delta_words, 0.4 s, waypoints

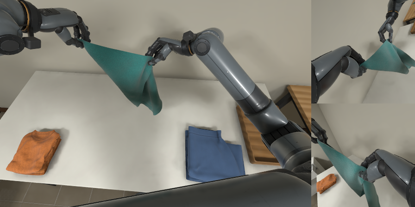R -20 389 457, -70 65 -29, -43 -6 90, 1, tips 18 41 123, 25 60 126, 6 58 125, -13 52 121. L -230 290 420, 5 96 27, -59 25 -77, 0, tips 15 -44 122, 24 -56 124, 6 -58 126, -13 -50 121. Base. Head -9 56. Camera 1669, 0 83 56, 100 0 0

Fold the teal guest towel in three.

R right 3 up 27 away 12 tipnear 2 cw 3 tipleft 3 close 1t500508497i499490497m500497499r500500500 L left 15 down 9 away 10 ccw 11t506472485i498519491m500512494r500499500 B500500500 E500499
